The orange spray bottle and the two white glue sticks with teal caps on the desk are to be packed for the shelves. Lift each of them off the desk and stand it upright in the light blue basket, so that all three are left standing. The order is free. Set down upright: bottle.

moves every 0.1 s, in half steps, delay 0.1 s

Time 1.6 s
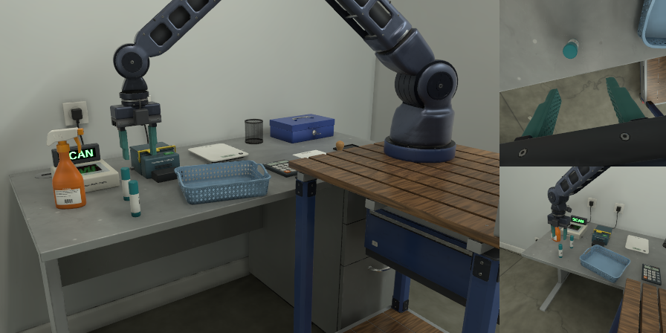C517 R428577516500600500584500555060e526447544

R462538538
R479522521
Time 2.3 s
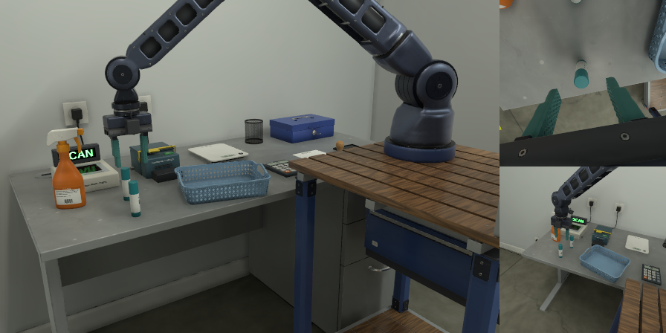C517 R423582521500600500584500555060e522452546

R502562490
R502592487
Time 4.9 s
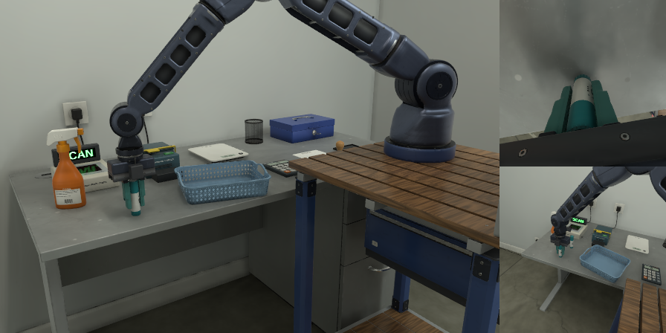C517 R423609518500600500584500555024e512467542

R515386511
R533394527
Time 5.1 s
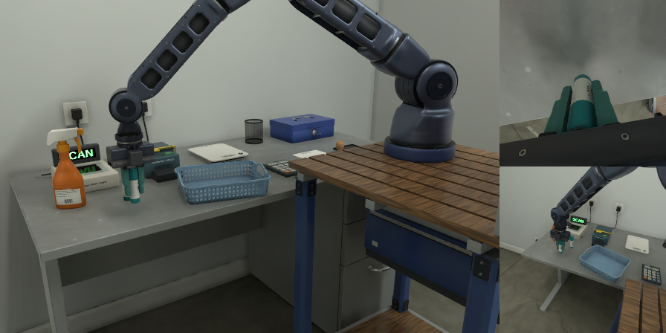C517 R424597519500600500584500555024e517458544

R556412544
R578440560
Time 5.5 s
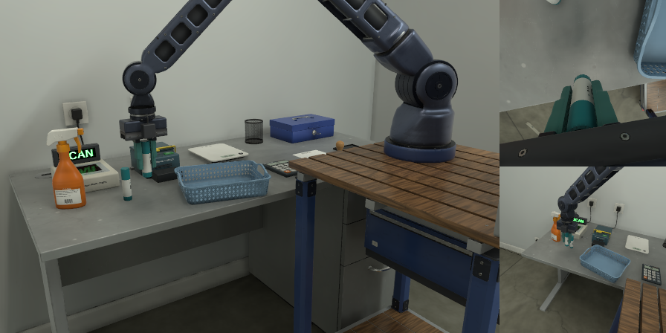C517 R433585526499600500584500555024e525447548

R599496576
R601498574
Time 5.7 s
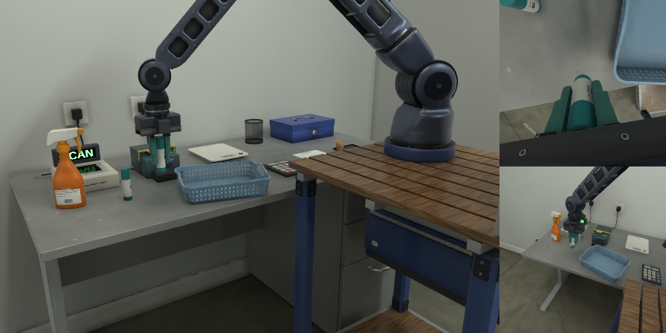C517 R441584533500600500584500555024e530442551

R601500577
R598508574
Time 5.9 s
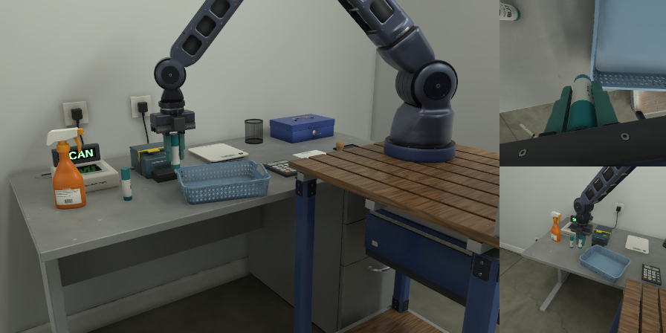C517 R450584539499600500584500555024e535437555

R594518572
R578532560
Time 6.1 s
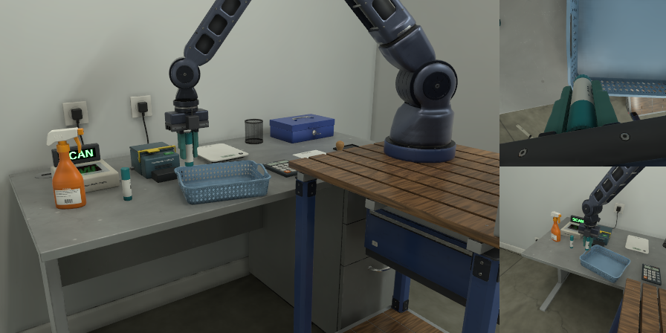C517 R461586547500600500584500555024e541431559

R559538544
R535532525
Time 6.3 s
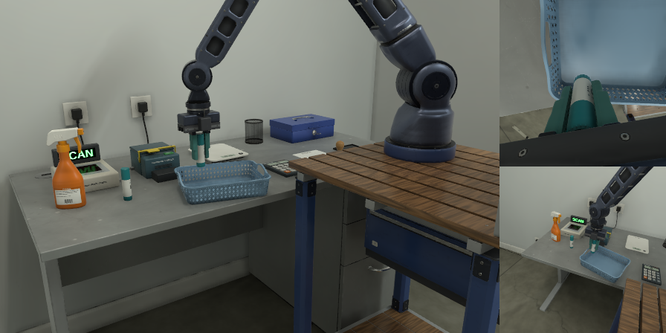C517 R465588551500600500584500555024e542430560

hold
hold
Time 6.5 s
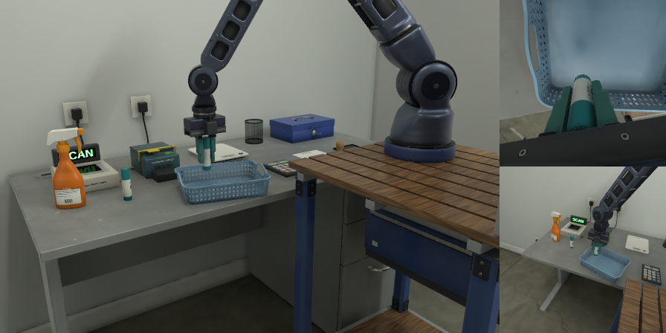C517 R468591553500600500584500555024e542431562

hold
hold
R499532498
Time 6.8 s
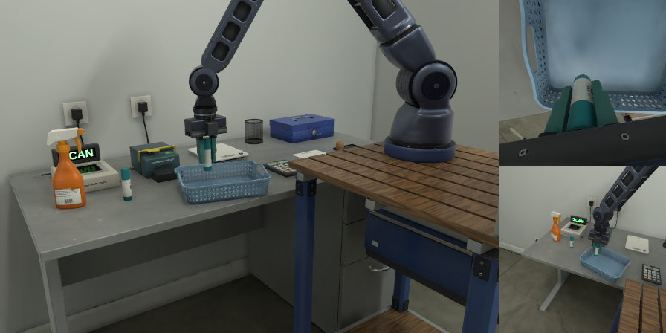C517 R468591553500600500584500555024e541431562

R500562497
R500586497
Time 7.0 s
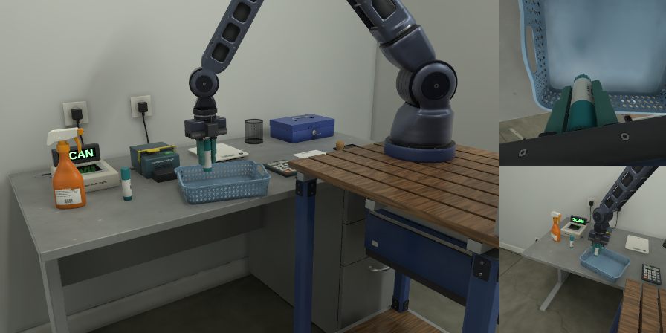C517 R468594553500600500584500555024e541431562

R502584499
R502572499
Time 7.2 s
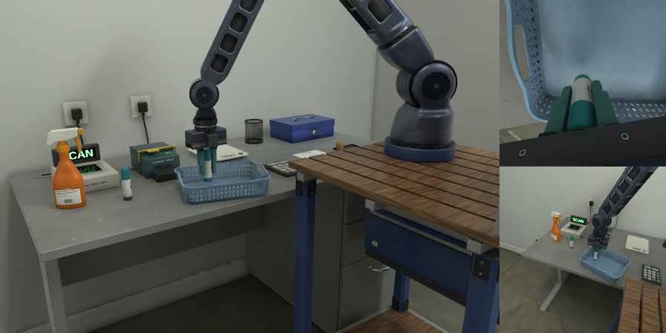C517 R468601553500600500584500555024e536435561

R502556499
R499534498
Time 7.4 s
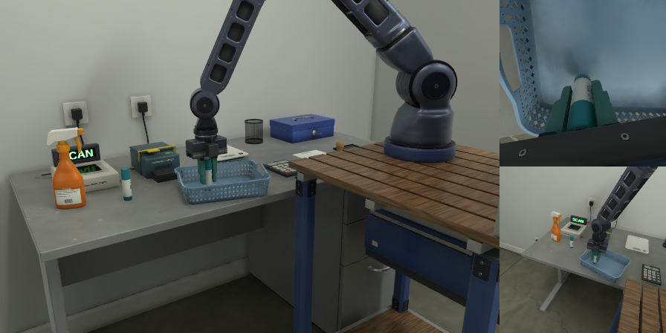C517 R469608553500600500584500555024e532440561

R499518498
hold
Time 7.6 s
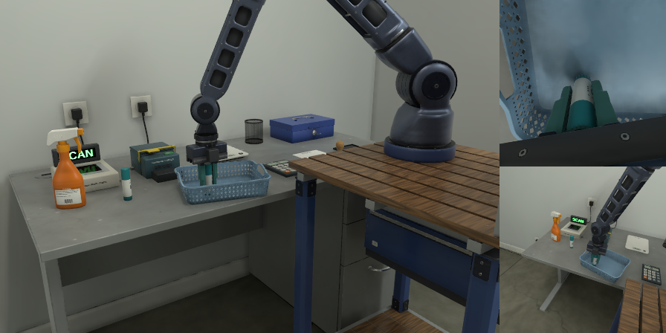C517 R468610553500600500584500555024e529442560

hold
hold
R500502500500500500536
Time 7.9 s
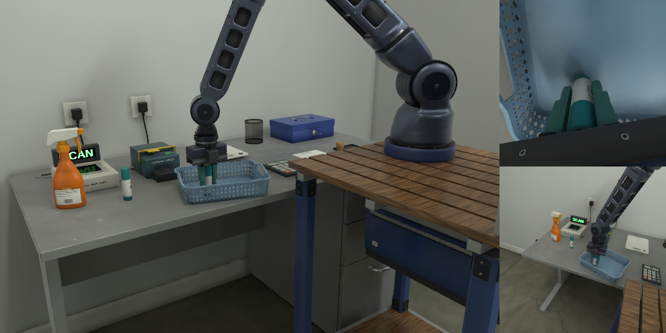C517 R468611553500600500584500555024e529442560

hold
hold
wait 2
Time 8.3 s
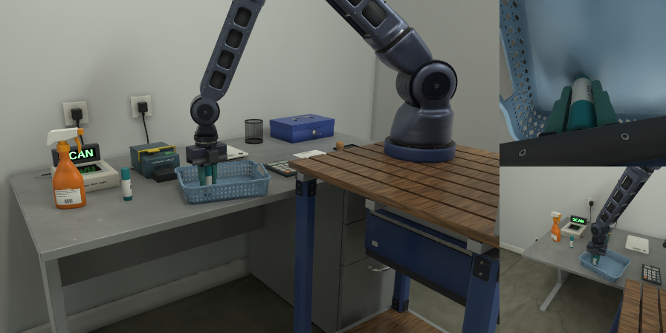C517 R468611553500600500584500555039e528443560

hold
R500498500
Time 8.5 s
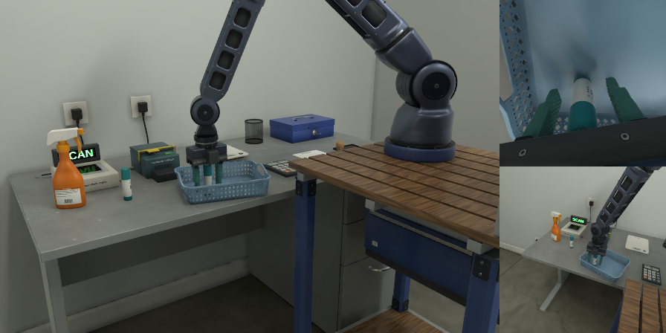C517 R468611553500600500584500555060e528443560

hold
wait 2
R500464500
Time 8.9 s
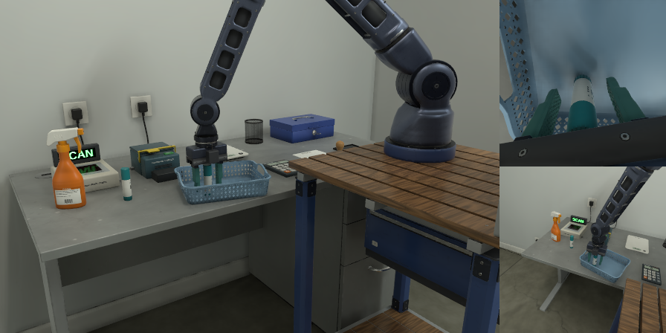C517 R468611553500600500584500555060e529443560

R500426500
R494392500e566438515
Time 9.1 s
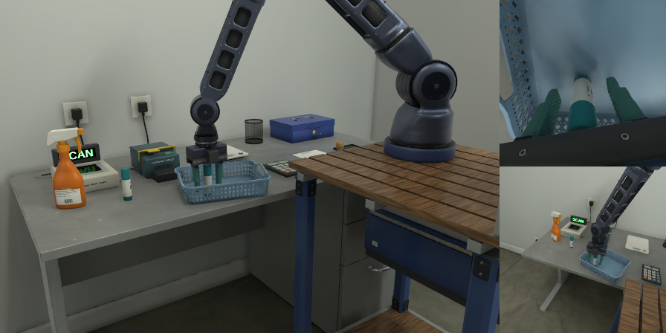C517 R468610553500600500584500555060e529442560

R483384499
R456394498
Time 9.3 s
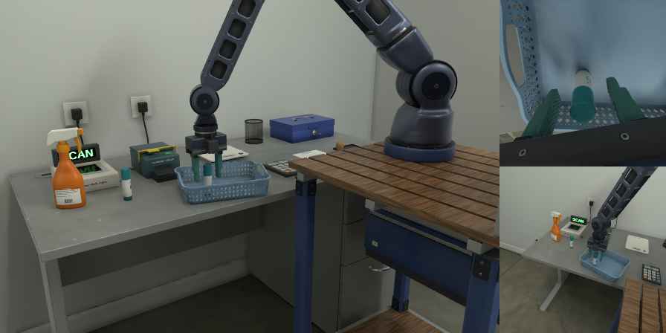C517 R468601553500600500584500555060e535437561

R428412496
R401442493
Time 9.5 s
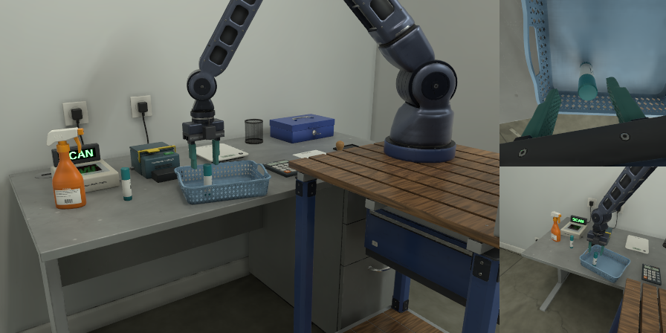C517 R464589553500600500584500555060e540432562

R386468490
R377488489
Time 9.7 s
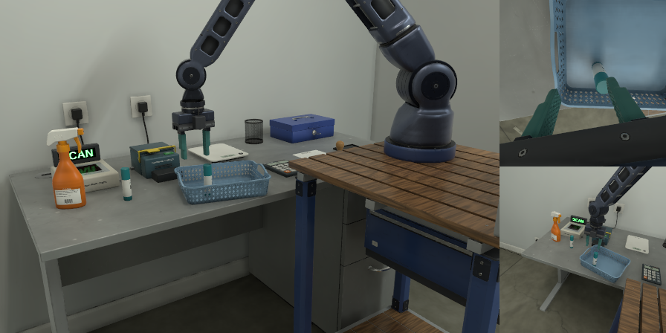C517 R458585552500600500584500555060e540432562

R375496489
R373498490
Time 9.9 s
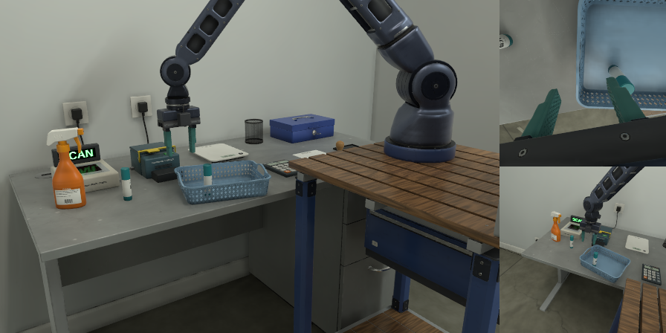C517 R445584551500600500584500555060e532439562

R374500492
R374504492
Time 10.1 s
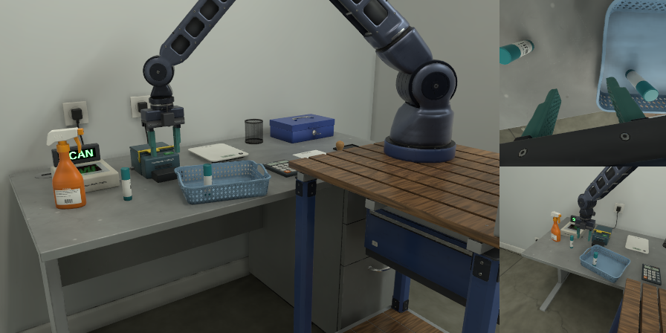C517 R434583550500600500584499555060e526445561

R379506491
R394514491
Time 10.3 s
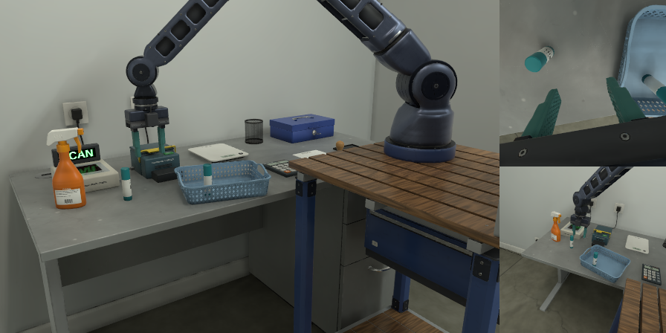C517 R426584549501600500584499555060e524448561

R415518494
R449516496
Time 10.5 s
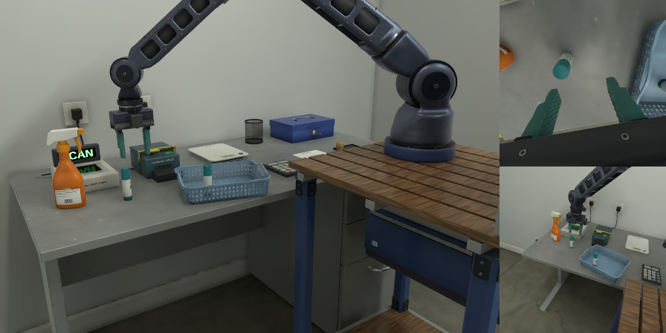C517 R416584549501600500584499555060e518455560

hold
R494502500
